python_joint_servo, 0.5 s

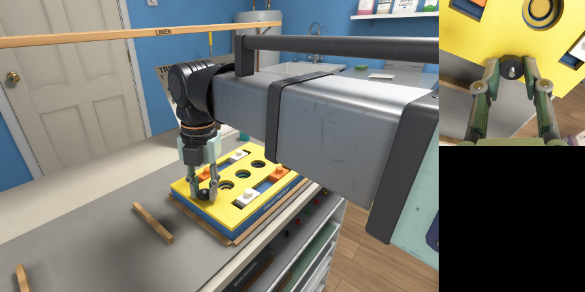R joints 10 90 87 87 0 -90 -130, 674 -110 70, 0 0 -100, -87 -49 0, 28. Torso joints 668. Camera 355 143 387, 64 -61 -46, -71 -71 -4
arm.servo_j([0.175, 1.571, 0.087, 0.087, 0.001, -1.569, -2.261])
arm.gripper.move(0.028)
torso.move(0.668)

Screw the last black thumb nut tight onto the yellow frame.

arm.servo_j([0.174, 1.571, 0.087, 0.087, -0.001, -1.569, -1.057])
arm.gripper.move(0.022)
